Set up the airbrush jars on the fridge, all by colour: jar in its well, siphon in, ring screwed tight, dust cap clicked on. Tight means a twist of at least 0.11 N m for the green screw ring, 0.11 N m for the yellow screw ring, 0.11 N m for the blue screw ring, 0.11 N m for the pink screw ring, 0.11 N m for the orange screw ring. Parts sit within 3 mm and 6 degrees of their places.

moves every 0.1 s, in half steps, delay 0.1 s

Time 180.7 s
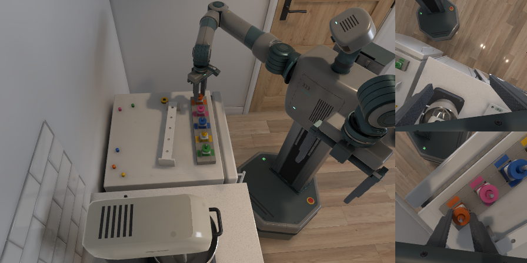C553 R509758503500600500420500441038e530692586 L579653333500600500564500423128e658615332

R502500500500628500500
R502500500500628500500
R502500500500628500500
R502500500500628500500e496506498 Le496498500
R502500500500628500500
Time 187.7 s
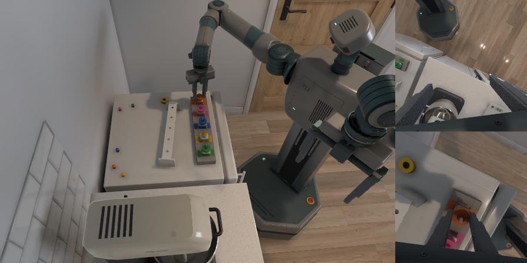C553 R509759503501600500593500536038e530690586 L579653333500600500564500423128e658616333

R502498500500502500511
hold
hold
hold
R504496498500496500500
R504492498500488502500
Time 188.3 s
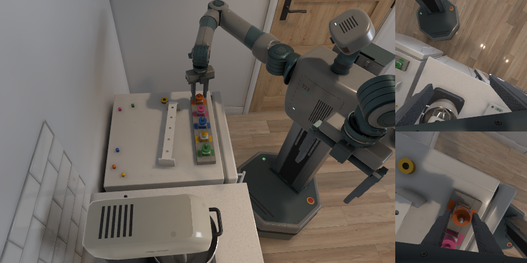C553 R509759503501600500593499536049e530690586 L579653333500600500564500423128e658616333

R504482500500472502500
R502472500500452500500
R502462500500430500500
R502454500500406500500e490506496
R500454500500388500500
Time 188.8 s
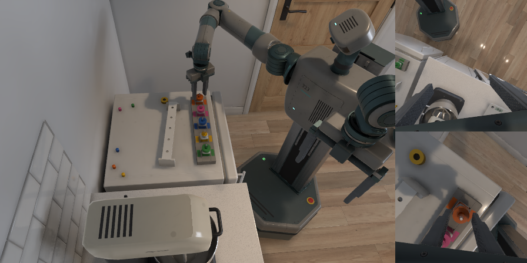C553 R509754503501600500573500569049e530690585 L579653333500600500564500423128e658616333

R494458502500374500500
R484470504500368500500
R472482506500370500500
R458492507500372502500
R448502509500374502500
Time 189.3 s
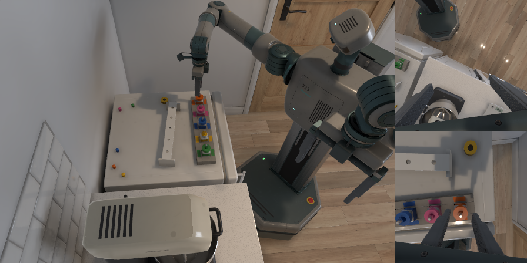C553 R504748504501600500488500599049e529691584 L579653333500600500564500423128e658616333

R440508511500374502507
R438512511500374500500
R436514511500374502500
R438518509500376502500
R438520509500376502500
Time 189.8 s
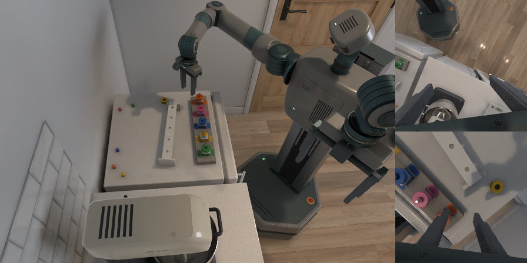C553 R491751506500600500413500550056e527691583 L578653333500600500564500423128e658616333

R440522509500374502500
R440524511500374502500
R440524511500374502500
R440526511500374502500
R442528509500374500500
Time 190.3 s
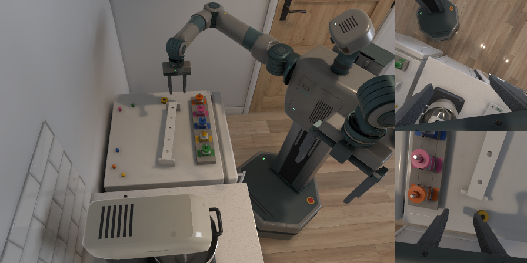C553 R478756509500600500405500470056e523691580 L579653333500600500564500423128e658616333

R446530509500376500500
R450530509500376502500
R454532507500376502500
R462530507500380502500
R472528506500394502500
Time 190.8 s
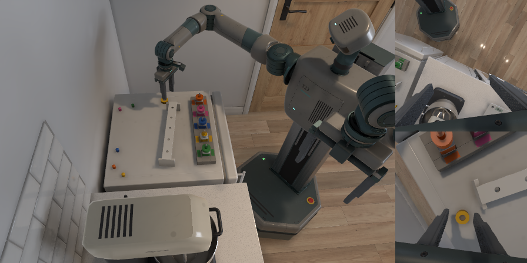C553 R466764511500600500474500403056e520693577 L579653333500600500564500423128e658616333

R482524504500414502500
R490518502500438502500
R496512500500460502500
hold
R502500500500492500500
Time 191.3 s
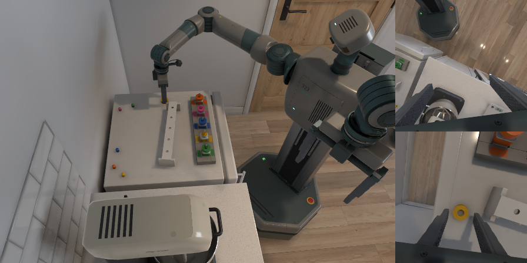C553 R463768511500600500519500402056e519694576 L579653333500600500564500423128e658616333

hold
hold
hold
R502510500
R504524500
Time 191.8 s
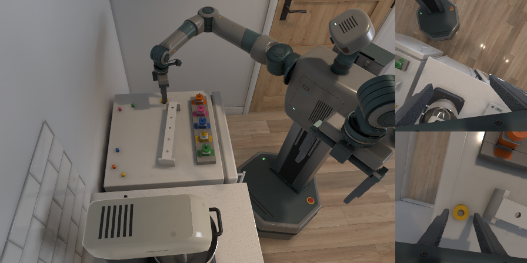C553 R463768511500600500520500402056e518694576 L579653333500600500564500423128e658616333

R504534502
R504532500
R502520500
hold
hold
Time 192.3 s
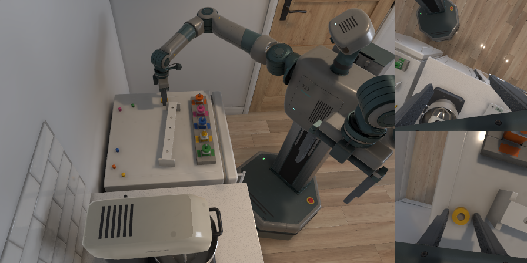C553 R463774511500600500520500402056e518695575 L578653333500600500564500423128e658616333

R504498500500500500472
hold
hold
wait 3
R502482500
R504464498500496502500
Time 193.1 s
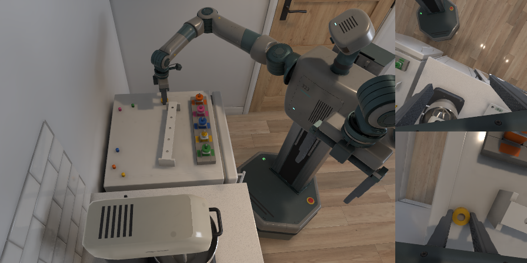C553 R463774511500600500520500402037e518695575 L578653333500600500564500423128e658616333

R510432488500488502500
R522410476500478500500
R537398455500462500500
R551400437500448500500
R563414419500440500500
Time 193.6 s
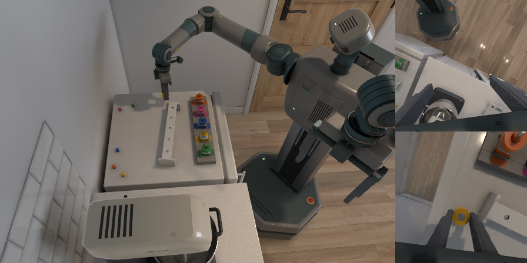C553 R468757505499600499539500408037e518693575 L579653333500600500564500423128e658616333

R572428411502436498500
R578444403502434498500
R582452397500432498500
R586464395500432498500e445504429 Le494500500
R586472393500432498500
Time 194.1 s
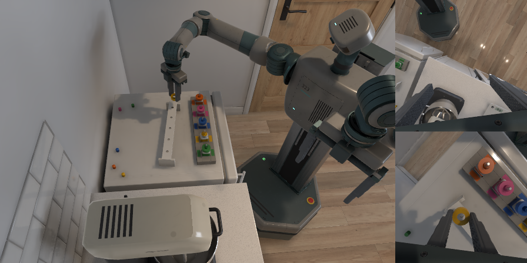C553 R482746486500600500574500433037e508695564 L578653333500600500564500423128e658616333

R586480393500432500500
R588486394500432500500
R588494392500432498500
R586502391500434498500
R584512393498440498500e452512377
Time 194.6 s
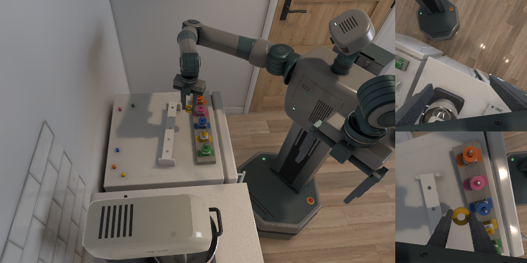C553 R500743463500600500597500477037e496697542 L579653333500600500564500423128e658616333

R580522401498448500500
R565536423498464500500
R547546447498478500500
R526546472
R512538488
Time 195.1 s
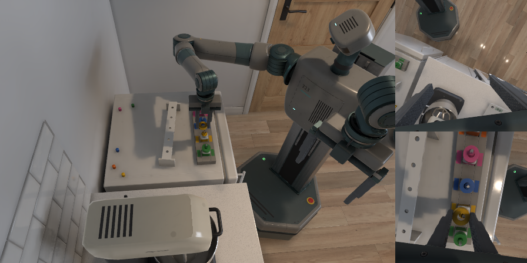C553 R513749446500600500600500507037e490701525 L579653333500600500564500423128e658616333

R504522498500498500500
R502510500
R502502500
hold
hold
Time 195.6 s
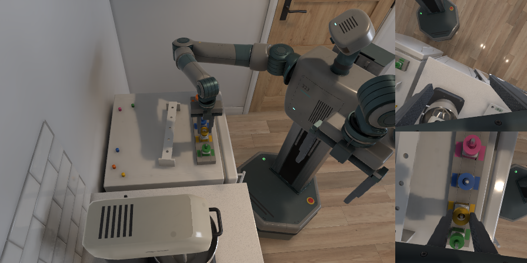C553 R514754445500600500600500509037e490703524 L579653333500600500564500423128e658616333

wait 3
R502498502
hold
hold
R502500500500498500500
R502502500500492500500
R502506500500490500500
R504510500500492500500
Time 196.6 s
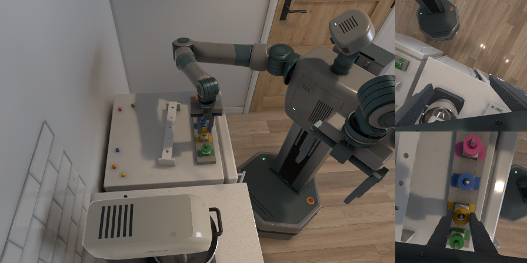C553 R514754445500600500599500511037e490703525 L579653333500600500564500423128e658616333

R504512500
R502510500
R502510500
R502508500
R502506502
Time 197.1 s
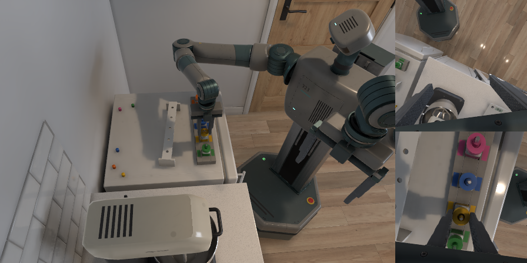C553 R514757445500600500599500514037e490705525 L579653333500600500564500423128e658616333

R502506502
R502506502
hold
R502498500
hold
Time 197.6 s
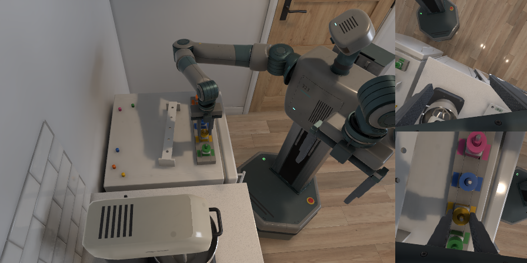C553 R514758445500600500599500514037e490705525 L579653333500600500564500423128e658616333

hold
hold
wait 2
R502498502498508500505
R502498502498546500500
R502498502500588500500
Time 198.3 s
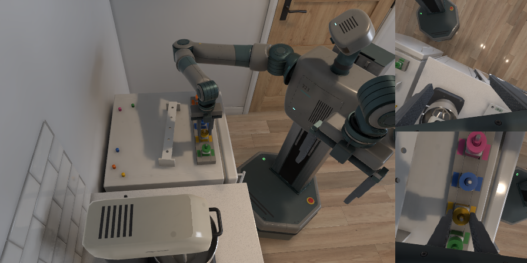C553 R514758445500600499600500506037e490705525 L579653333500600500564500423128e658616333

R502500500500622500500
R502500500502634500500
R502500500500638500500e500502496
R502500500500640500500
R502500502500640500500
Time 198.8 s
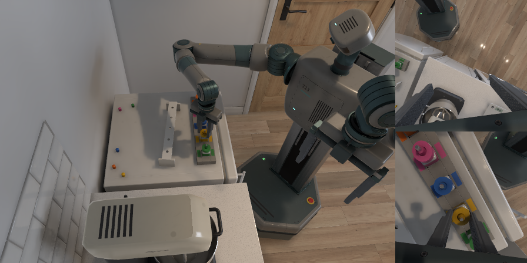C553 R514758445500600500571500430037e490706525 L579653333500600500564500423128e658616333

R502500502500640500500
R502500502500640500500e500500498
R502500502500640500500
R502500502500640500500
R502500502500640500500
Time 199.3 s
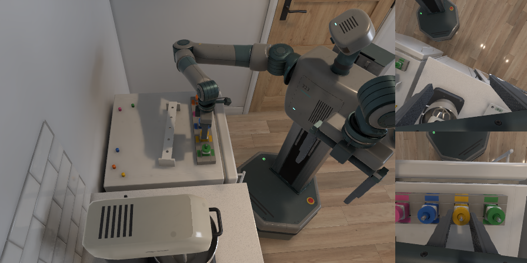C553 R514758445500600499466499406037e490706525 L579653333500600500564500423128e658616333

R502500502502640500500e498498496
R502500502502640500500
R502500500502640500500
R502500500500640500500
R502500500500640500500
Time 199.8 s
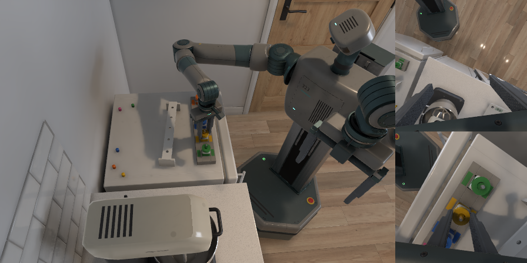C553 R514758445500600500404500471037e490706525 L579653333500600500564500423128e658616333

R502500502500640500500
R502500502500640500500e500500498
R502500502500640500500
R502500502500640500500
R500500502502640500500
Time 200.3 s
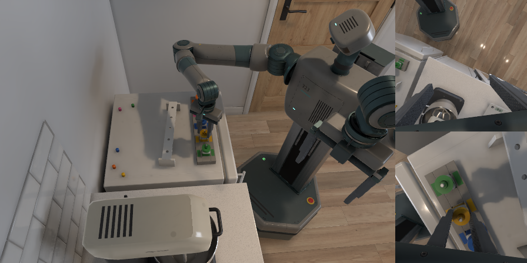C553 R514758445500600500426500567037e490707525 L579653333500600500564500423128e658616333

R500500500502640500500
R500500500502640502500e498498494
R502500502502640502500
R502500502500638502500
R502500502500640500500
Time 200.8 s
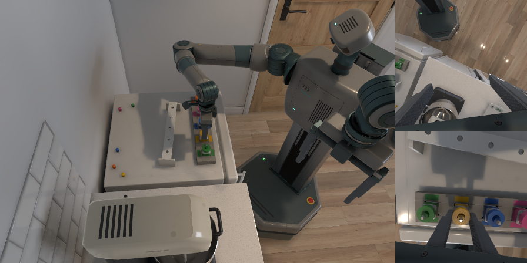C553 R514758445500600500519500598037e490707525 L579653333500600500564500423128e658616333

R502500502500632500500
R502500502502594500500
R502500502502550500500
hold
hold
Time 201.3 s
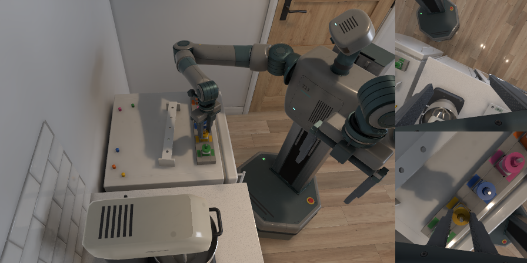C553 R514758445500600500579500561037e490707525 L579653333500600500564500423128e658616333

hold
hold
R500500502500454500510
R500500502500408500508e500494496
R500498500500374500500
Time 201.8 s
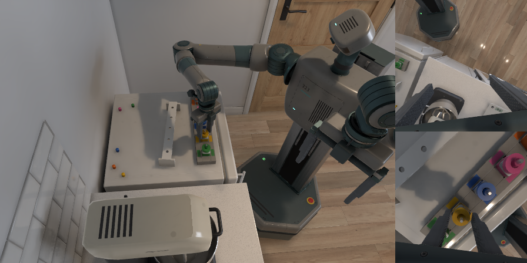C553 R514759445501600500557499582045e491707525 L579653333500600500564500423128e658616333

R502496500500362500500
R502496500500360500500
R502498500498360500500
R502498500498360500500
R502498500498360500500e500496498
